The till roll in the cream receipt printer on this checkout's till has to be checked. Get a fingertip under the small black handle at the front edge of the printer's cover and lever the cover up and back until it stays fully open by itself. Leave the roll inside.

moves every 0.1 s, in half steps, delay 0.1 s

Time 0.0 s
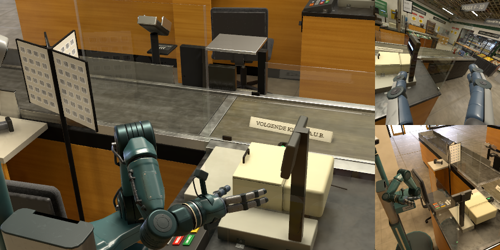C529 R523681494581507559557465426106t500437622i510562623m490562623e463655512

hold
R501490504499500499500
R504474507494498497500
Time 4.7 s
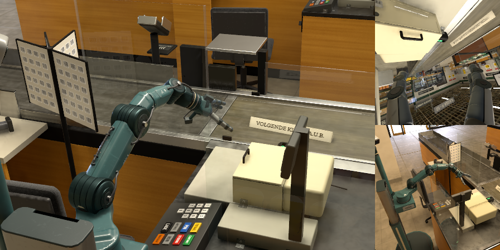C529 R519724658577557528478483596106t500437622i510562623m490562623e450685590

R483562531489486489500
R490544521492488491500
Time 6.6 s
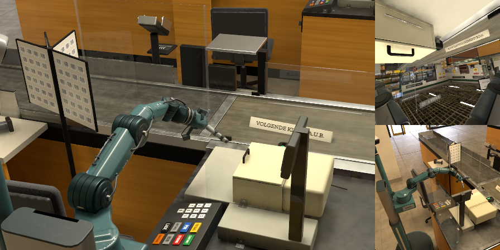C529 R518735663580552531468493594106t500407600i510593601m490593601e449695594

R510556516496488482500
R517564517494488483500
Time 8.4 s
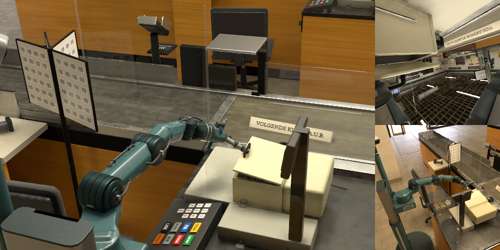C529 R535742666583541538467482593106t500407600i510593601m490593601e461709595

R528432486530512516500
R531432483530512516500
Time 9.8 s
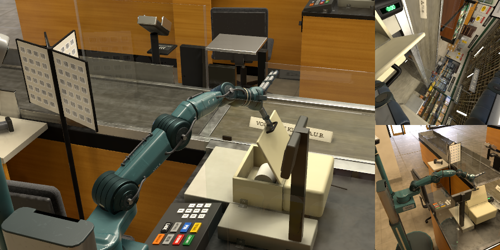C529 R567702648580536547512412546106t500407599i510593601m490593601e481689580

R555474453535510513500e540504475
R558476451534510511500
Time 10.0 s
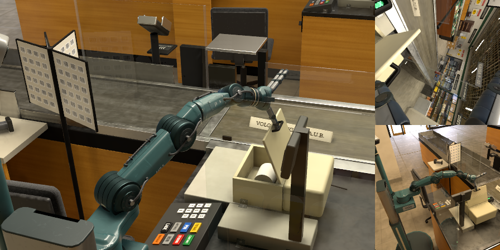C529 R575698642581533549520407530106t500406599i510593601m490593601e485689577

R560480449532510510500
R560484449530508504500
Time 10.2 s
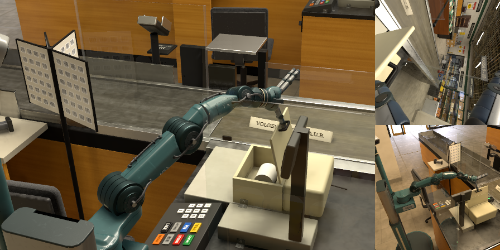C529 R580697638581531549523405521106t500406599i510593601m490593601e489689574

R558490453527506499500
R547494462518504493500
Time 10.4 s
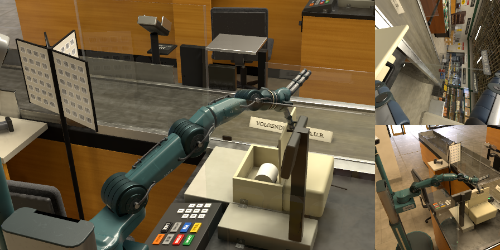C529 R586695633583526550524403511106t500406599i510593601m490593601e493690571

R533496476509502492500
R516498487503500494500t500499499
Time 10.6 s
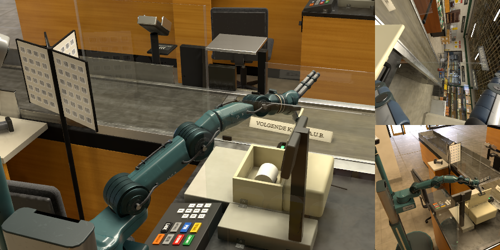C529 R590695630584522550521402507106t500406599i510593601m490593601e496692569

Rt500499500
hold
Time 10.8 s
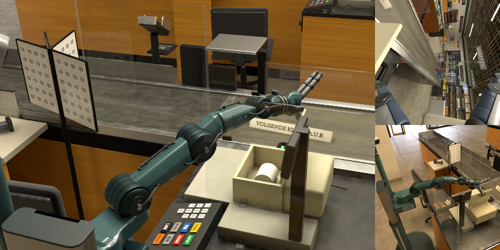C529 R591695630584521550520402506106t500406599i510593601m490593601e496692569

hold
R497486497499500496500
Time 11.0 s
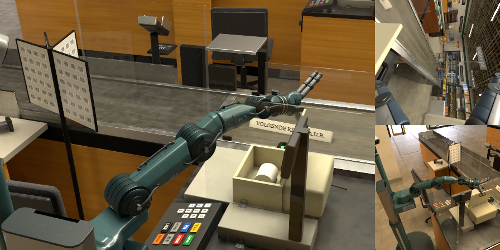C529 R591695630584521550520402506106t500406599i510593601m490593601e496692569

R493470496496500493500
R487454493496500493500
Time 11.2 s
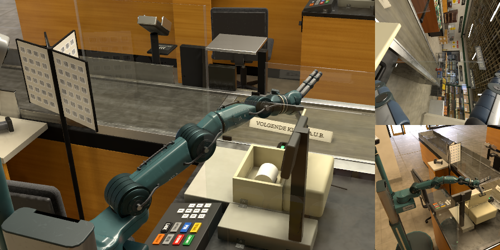C529 R591692630584520550518402508106t500406599i510593601m490593601e496691569

R482444490496500496500
R466436486493502501500
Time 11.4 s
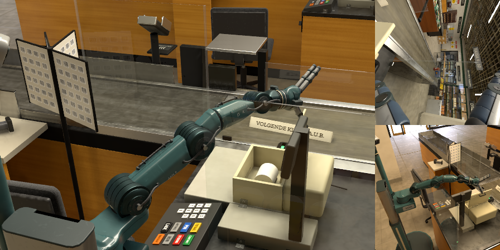C529 R589687629585519550516402509106t500406599i510593601m490593601e494688569

R448434484490504507500
R432448488487504516500
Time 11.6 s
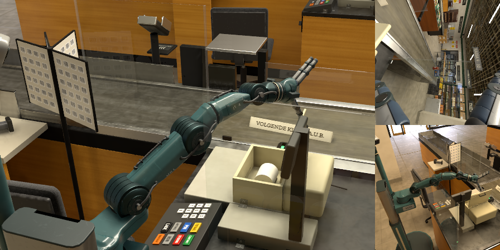C529 R584680628585523548519403513106t500406599i510593601m490593601e490682568

R426468494486504520500
R439484498489502517500
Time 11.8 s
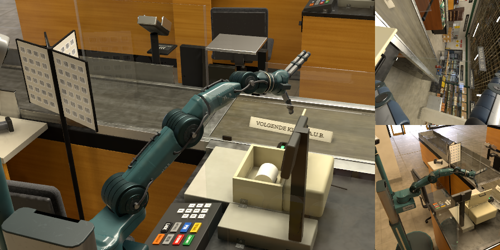C529 R576676627583531545526405518106t500406599i510593601m490593601e485677568

R458492500491502511500
R479496499
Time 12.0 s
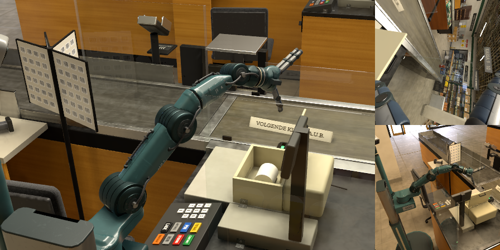C529 R571675628582536544530407520106t500406599i510593601m490593601e483675569

hold
R499500496
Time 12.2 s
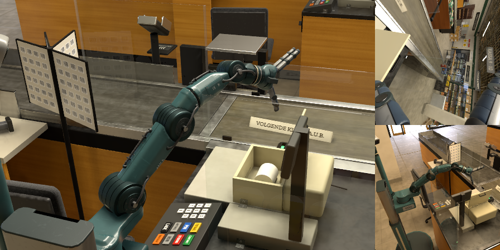C529 R571675628582537543531407521106t500406599i510593601m490593601e482674569

hold
hold
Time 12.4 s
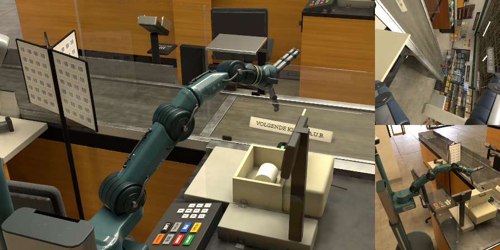C529 R571675628582537543531407521106t500406599i510593601m490593601e482674569

hold
hold
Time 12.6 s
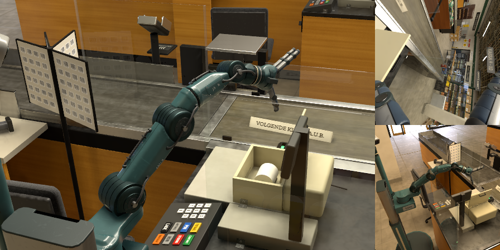C529 R570675628582537543531407521106t500406599i510593601m490593601e482674569

R499498496
hold
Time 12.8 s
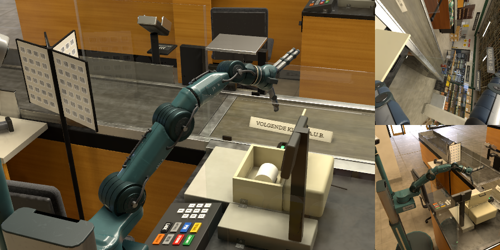C529 R570675628582537543531407521106t500406599i510593601m490593601e482674569

R499498496
hold
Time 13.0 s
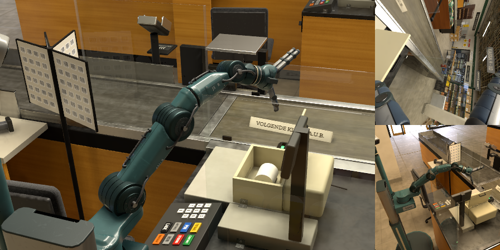C529 R570675628582537543531407521106t500406599i510593601m490593601e482674569

hold
hold
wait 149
done
